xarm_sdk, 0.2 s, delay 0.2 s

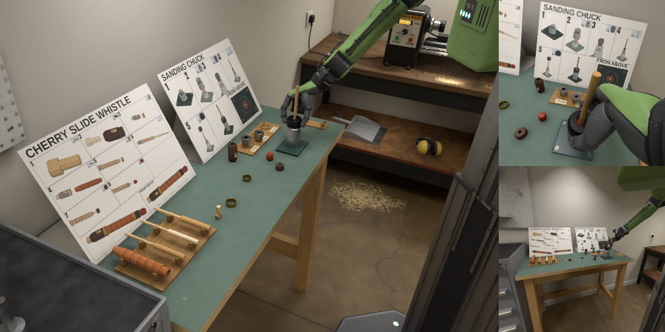R 279 -495 99, 21 32 -92, 67 -74 -10, 47, tips 15 15 125, 24 76 126, 6 77 126, -10 40 66. Base. Camera 687 692 741, -18 -82 -55, -98 20 2
arm.set_servo_cartesian([278.9, -495.1, 98.9, -173.8, -21.5, 39.8])
arm.set_gripper_position(414)
arm.move_thumb(15.1, 14.7, 124.6)
arm.move_index(23.5, 76.4, 125.6)
arm.move_middle(6.4, 76.6, 126.0)
arm.move_ring(-10.1, 40.3, 65.7)
base.move(0.0, 0.0, 0.0)

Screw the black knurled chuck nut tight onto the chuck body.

arm.set_servo_cartesian([278.1, -496.5, 100.1, -174.6, -22.4, 44.2])
arm.set_gripper_position(256)
arm.move_thumb(16.3, 34.4, 121.6)
arm.move_index(22.6, 66.1, 123.8)
arm.move_middle(6.4, 65.3, 123.1)
arm.move_ring(-10.1, 40.3, 63.7)
base.move(-0.1, -0.1, 0.0)
